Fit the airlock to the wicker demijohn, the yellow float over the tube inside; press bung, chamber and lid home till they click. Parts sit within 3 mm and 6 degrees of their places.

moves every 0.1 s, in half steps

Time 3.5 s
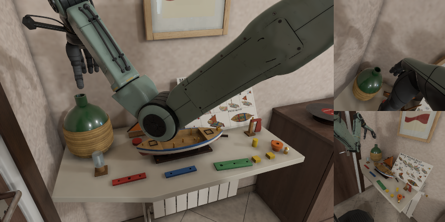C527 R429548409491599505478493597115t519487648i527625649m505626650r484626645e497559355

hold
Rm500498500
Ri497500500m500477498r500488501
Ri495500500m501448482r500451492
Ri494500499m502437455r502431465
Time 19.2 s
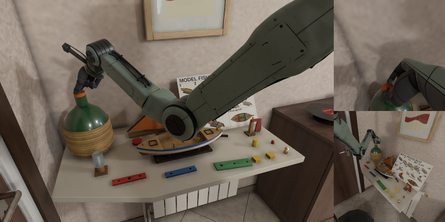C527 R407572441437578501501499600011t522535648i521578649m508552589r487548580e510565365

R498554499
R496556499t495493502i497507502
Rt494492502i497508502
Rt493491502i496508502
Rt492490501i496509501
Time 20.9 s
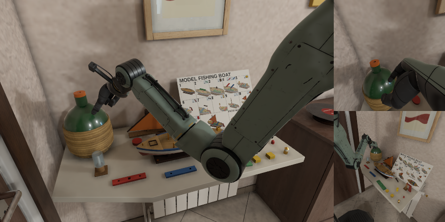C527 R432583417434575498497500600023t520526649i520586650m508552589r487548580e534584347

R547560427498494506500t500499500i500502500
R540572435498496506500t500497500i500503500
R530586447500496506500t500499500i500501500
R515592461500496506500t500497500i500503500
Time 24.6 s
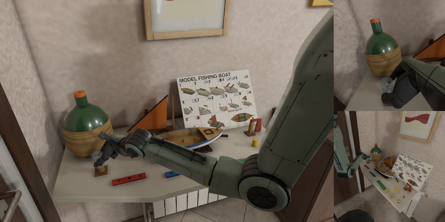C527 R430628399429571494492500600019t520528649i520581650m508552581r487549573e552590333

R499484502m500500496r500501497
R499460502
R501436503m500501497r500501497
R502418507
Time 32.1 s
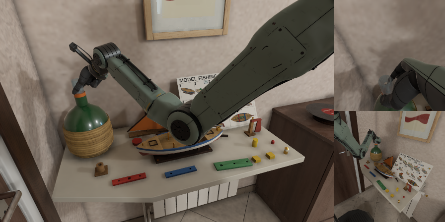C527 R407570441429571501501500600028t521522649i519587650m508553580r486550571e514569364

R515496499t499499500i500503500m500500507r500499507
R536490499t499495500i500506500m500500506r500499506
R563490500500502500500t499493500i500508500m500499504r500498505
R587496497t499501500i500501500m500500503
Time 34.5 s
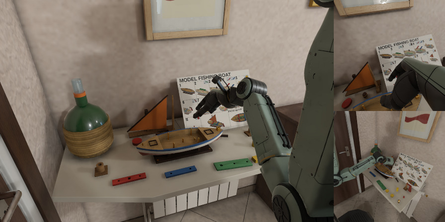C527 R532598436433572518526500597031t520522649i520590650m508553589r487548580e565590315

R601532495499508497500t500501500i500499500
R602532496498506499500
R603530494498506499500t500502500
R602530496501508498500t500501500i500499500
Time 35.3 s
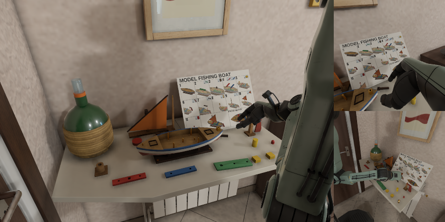C527 R577611434435572526536500593028t520524649i520588650m508553589r487548580e560590318

R603530494499506497500t500501500i500499500
R602530496499508497500
R589542498499508497500t500501500i500499500
R566558503499506497500
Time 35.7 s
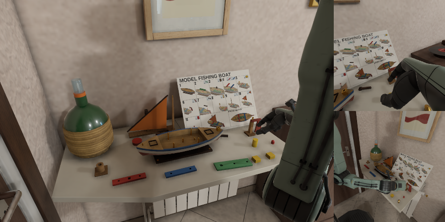C527 R598620433437572529541499591026t520525649i520587650m508553589r487548580e565591326

R535560507499506497500t499501500
R503550509
R491532508
R493512502
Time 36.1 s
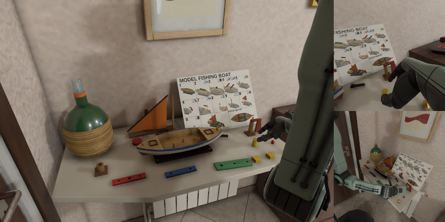C527 R600629434438573530543499590026t519525649i520587650m508553589r487548580e566591327

R498502499
hold
hold
R496508501
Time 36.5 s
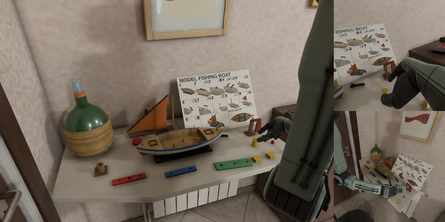C527 R600629434438573530543499590026t519525649i520587650m508553589r487548580e566591327

R489522503t500501500
R484528503
R484524505t500505499i500495499r500500499
R490516505t500503500i500498500r500501500
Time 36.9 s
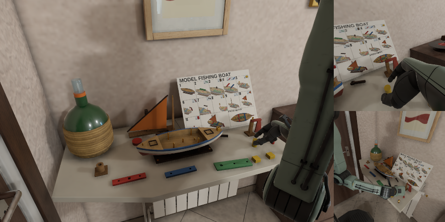C527 R596634435438573530543500590021t519528649i520585650m508553589r487548579e565591326

Rt500502500i500498500
R500502500t500506499i500495499m500500498r500500499
Rt500502500i500497500m499500500r500500501
Rt500504500i500495500r500500501
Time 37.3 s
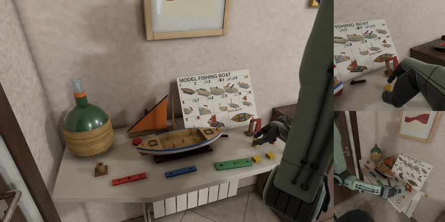C527 R596635436438573530543499590016t519532648i520582650m508552588r487549580e565591326

Rt500505501i501494501
Rt500504500i501494500m500500501
Rt500504500i501495500
Rt500502499
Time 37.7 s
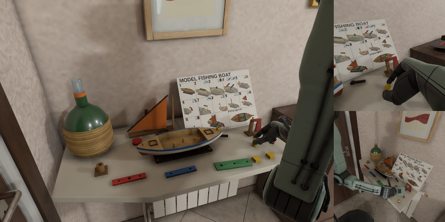C527 R596635436438573530543499590008t520536649i521576650m508552589r486549580e565591326

Rt500506498i500494498m500500499r500500498
Rt501510497i501491497m500500496r500500496
Rt501511497i501490497
Rm500500496r500500496
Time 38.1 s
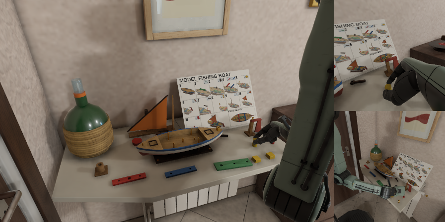C527 R596635436438573530543499590006t519538648i521574650m508552586r487549576e565591326

Rm500500496r500500497
Rm500500496r500500497
Rm500500496r500501497
R500494500
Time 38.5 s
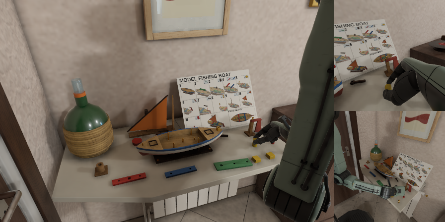C527 R596635436438573530543499590006t519538648i521574650m508553581r486549572e565591326

R498474499m500500496r500501497
R492452499
R470432501500498500500m500501497r500501497
R446422503500496500500
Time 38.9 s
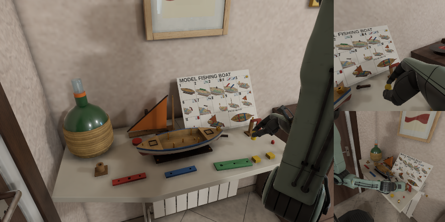C527 R592623436438573529542499591007t519538648i521574650m508553577r486551569e563591324

R423432504499494502500
R408448504499492502500
R404454504500492500500
R401456505500492500500
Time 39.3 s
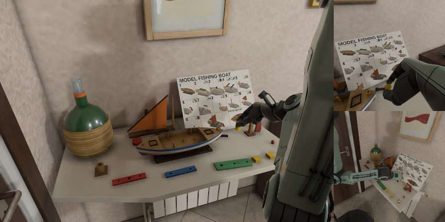C527 R572611436438574526538500593007t519538648i521574650m508554576r486551568e561591318

R401456505501492503500
R402456504501492503500
R404454504501492503500
R403454506501492503500
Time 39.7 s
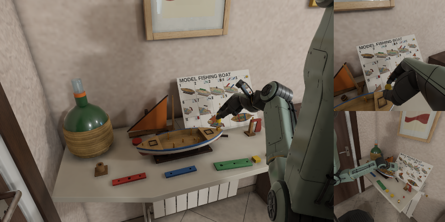C527 R550601437436573522533500595007t519538648i521574650m508554576r486551568e562590315

R401454505499492502500
R401454505499490502500
R403454506501490503500
R402454504502492501500
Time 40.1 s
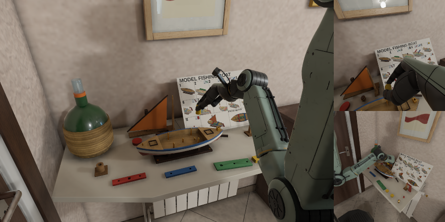C527 R528591438434573518527500596007t519538648i521574650m508554576r486551568e565591319

R402454504500492500500
R401454505499492502500
R403456506499492502500
R403456506500492500500
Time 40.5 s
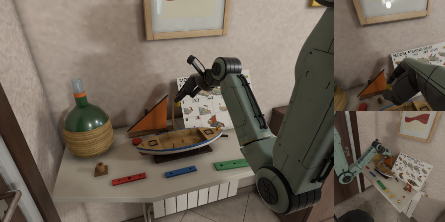C527 R506581438434573515522500598007t519538648i521574650m508554576r486551568e564591331

R402454504500492500500
R402454504501492503500
R403456506501492503500
R403454506500492500500
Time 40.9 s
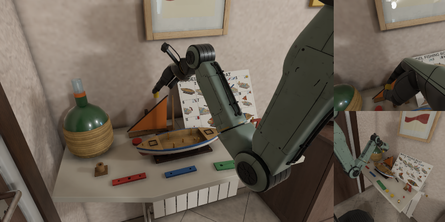C527 R484571439433573511516499599007t519538648i521574650m508554576r486551568e555589344

R402454504500492500500
R402454504499492502500
R402454504499492502500
R404454504500492500500
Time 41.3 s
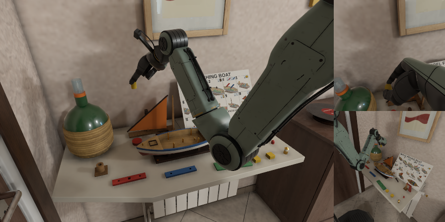C527 R462561440432573507510500599007t519538648i521574650m508554576r486551568e541583356

R404454504500492500500
R404454504502492501500
R402456504502492501500
R402460504500492500500
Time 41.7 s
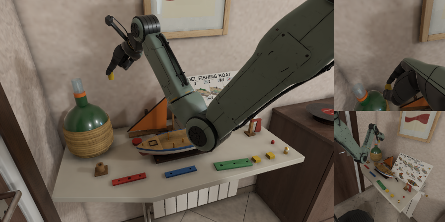C527 R440551440432573503504500600007t519538648i521574650m508554576r486551568e526575365

R402468504499494502500
R406480503501496503500
R428492502
R453498501502498501500
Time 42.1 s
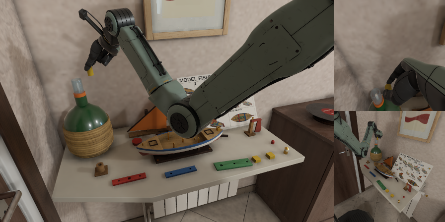C527 R423547441432573501501500600007t519538648i521574650m508554576r486551568e514566369

R477500501
hold
hold
hold
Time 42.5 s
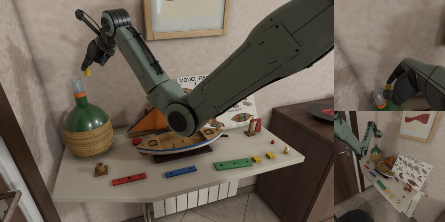C527 R420547441432573501501499600007t519538648i521574650m508554576r486551568e512565369

R487500500
R472500501
R462502500
R456504500
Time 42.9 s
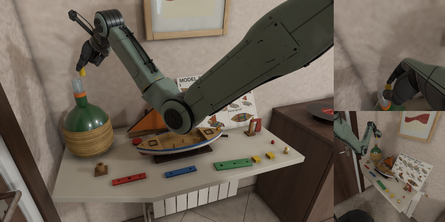C527 R413548441432573501500499600007t519538648i521574650m508554576r486551568e510563369

R460504500
R468506500
R481510500
R492512499
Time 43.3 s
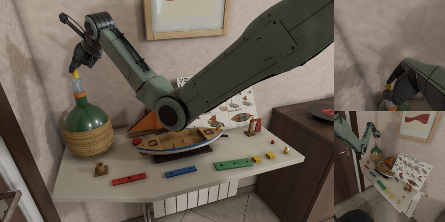C527 R407550441432573501501499600007t519538648i521574650m508554576r486551568e506561369

R498514499
R500516500
R500520500
R500522500
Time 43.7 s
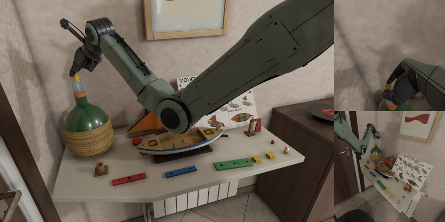C527 R407554441432573501501499600007t519538648i521574650m508554576r486551568e507562368

R500524500
R502524501
R502516501
hold
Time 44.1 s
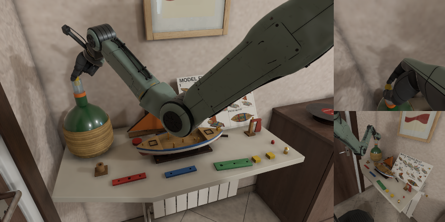C527 R407557441431573501501499600007t519538648i521574650m508554576r486551568e509564367

R500502500
hold
Rt501507498i501493498r500501499
Rt500502499i500498499r500501500
Rt500499500i500501500r500499500
Rr500499501
